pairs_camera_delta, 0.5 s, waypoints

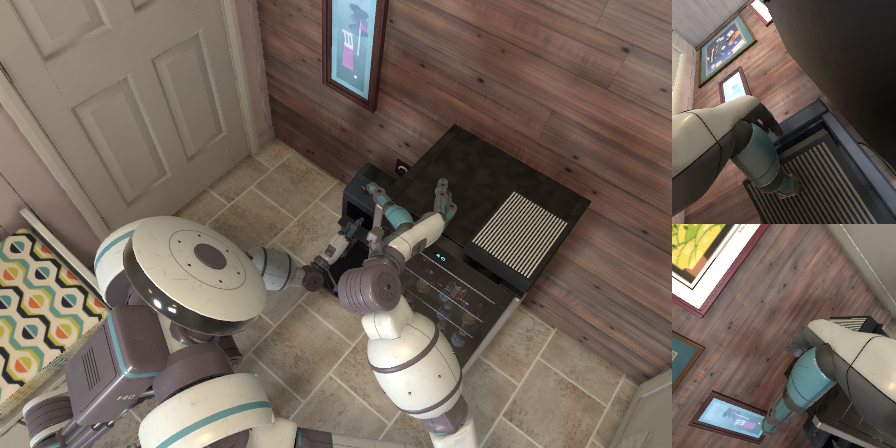R 145 -70 1002, -13 -74 66, 99 -3 16, 119, tips 21 -14 152, 30 130 154, 6 130 155. L 79 26 1886, 62 -47 63, -19 69 70, 57, tips 21 -5 153, 22 -110 155, 8 -55 93. Camera 1815, 2 -55 -84

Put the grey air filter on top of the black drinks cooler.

R: position x=+0 y=+0 z=+0 | L: position x=-1 y=+3 z=+8 rotation rx=-10.0 ry=-6.8 rz=+4.6 grip=+9 thumb thumb_x=+0 thumb_y=+6 thumb_z=-1 index index_x=+0 index_y=-5 index_z=-1 middle middle_x=+0 middle_y=+0 middle_z=+0
